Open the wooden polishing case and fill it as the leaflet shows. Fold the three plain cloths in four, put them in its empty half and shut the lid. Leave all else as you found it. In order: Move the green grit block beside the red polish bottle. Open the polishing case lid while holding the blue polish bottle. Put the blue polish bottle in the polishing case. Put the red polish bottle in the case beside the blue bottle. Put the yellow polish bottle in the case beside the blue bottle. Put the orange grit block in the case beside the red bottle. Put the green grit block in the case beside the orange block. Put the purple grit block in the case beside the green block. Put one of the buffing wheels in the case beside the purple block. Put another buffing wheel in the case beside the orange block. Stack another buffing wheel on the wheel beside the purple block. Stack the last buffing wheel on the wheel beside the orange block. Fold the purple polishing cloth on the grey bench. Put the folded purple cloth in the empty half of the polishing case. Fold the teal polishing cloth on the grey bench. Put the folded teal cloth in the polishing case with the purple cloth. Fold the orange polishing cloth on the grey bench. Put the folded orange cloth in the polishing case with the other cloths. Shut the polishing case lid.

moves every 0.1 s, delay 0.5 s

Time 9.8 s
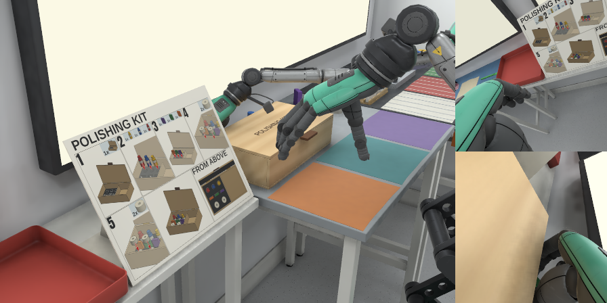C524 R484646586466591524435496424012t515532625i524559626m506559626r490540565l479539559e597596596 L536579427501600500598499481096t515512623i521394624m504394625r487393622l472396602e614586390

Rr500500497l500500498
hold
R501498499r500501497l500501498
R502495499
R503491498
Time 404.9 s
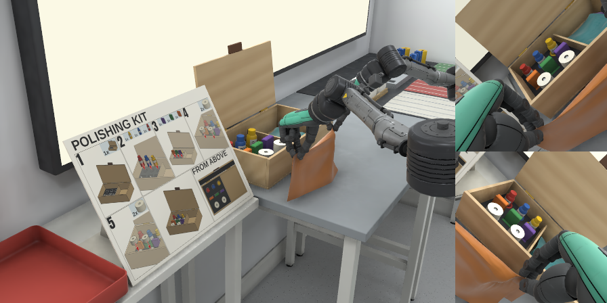C524 R569624566490599504408489538000t515538625i523552626m508552627r490543556l478542551e666604598 L541625526492599508566511426000t515465625i523451625m507451626r490457556l478458551e577578420

L500499500
hold
hold
hold
hold
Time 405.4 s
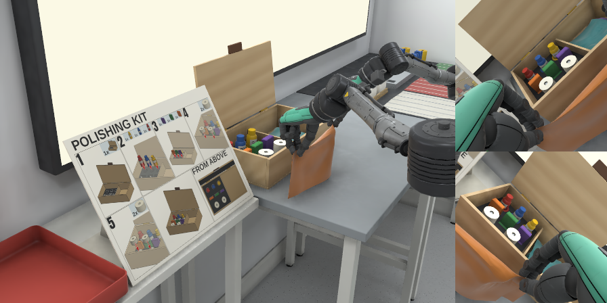C524 R569622567487599505408486538000t515538625i523552626m508552627r490543556l478542551e667604599 L541624527491599511566514426000t515465625i523451625m507451626r490457556l478458551e577578419

hold
hold
hold
R501501499500500501500 L502501499500500501500
R503503498501500501500 L503503498501500501500
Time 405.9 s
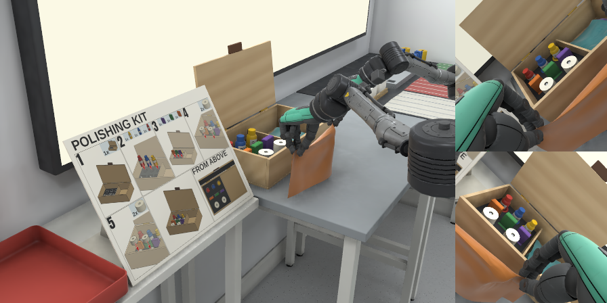C524 R569622567487599505408486538000t515538625i523552626m508552627r490543556l478542551e666604599 L541624527491599511566514426000t515465625i523451625m507451626r490457556l478458551e577578419

R505505497501500502500 L505505497502500502500
R506507496501500503500 L505506496503500503500
R507508496501500503500 L507506495503500503500
R507508495502500503500 L509507493503500503500
R508508494502500504500 L511507492503500503500
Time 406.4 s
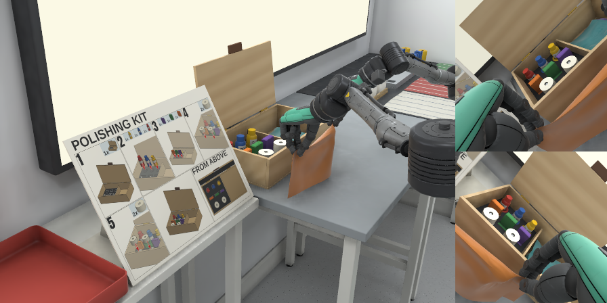C524 R569622566486599505408485537000t515538625i523552626m508552627r490543556l478542551e667604599 L541624527490599511566515426000t515465625i523451625m507451626r490457556l478458551e578578419

R509509494502500504500 L512507492503500503500
R511510494501500504500e511505503 L512507491504501503500
R511510493501500504500 L513508491504501503500
R512510492502500505500 L514509490504500504500
R513510491503500506500 L515510490505500504500
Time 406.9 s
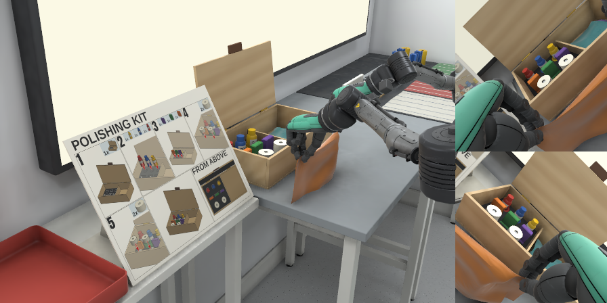C524 R572626564481598508409479537000t515538625i523552626m508552627r490543556l478542551e671607599 L545627524485597516565522427000t515465625i523451625m507451626r490457556l478458551e581578414

R514511490503500506500 L515511489505500504500
R515512490502500506500 L515511489505500504500
R514512490502500507500 L514511490505500505500
R514513491503500507500 L513513490505500505500
R513514491503500507500 L513514491505500505500
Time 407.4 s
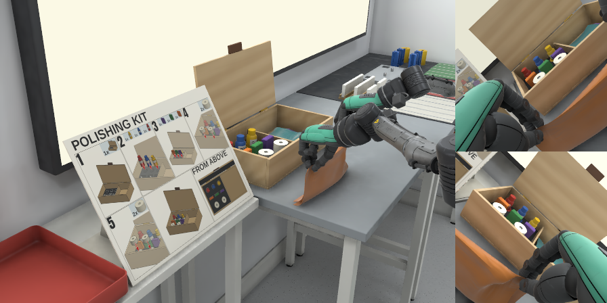C524 R578631560473596511412471536000t515538625i523552626m508552627r490543556l478542551e677611600 L551631520479595524563532429000t515465625i523451625m507451626r490457556l478458551e586577407

R512515491503500507500 L512515491505500504500
R512515492503500507500e513506498 L512515492505500505500
R512516493503500507500 L511516492505500505500
R512515493503500506500 L511515493505500505500
R511516492502500506500 L510515493505501504500
